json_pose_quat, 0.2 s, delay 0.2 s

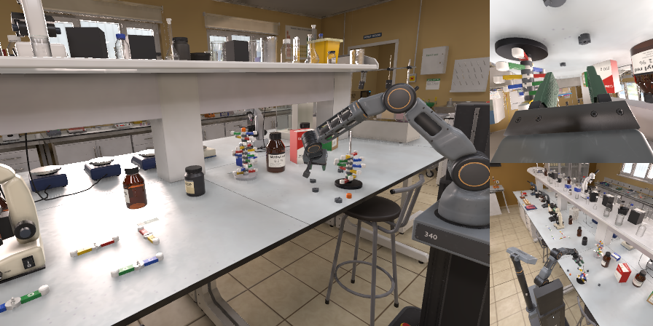R 126 -537 1012, -63 -31 -71, 44 -90 0, 50. Base. Camera 1141 218 1369, -60 -76 -26, -78 63 -5
{"arm": {"position": [0.126, -0.537, 1.012], "rotation": [0.086, 0.901, 0.207, -0.371], "gripper": 0.050}, "base": [0.000, 0.000, 0.000]}

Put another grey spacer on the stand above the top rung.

{"arm": {"position": [0.160, -0.520, 0.964], "rotation": [0.151, 0.828, 0.261, -0.472]}}
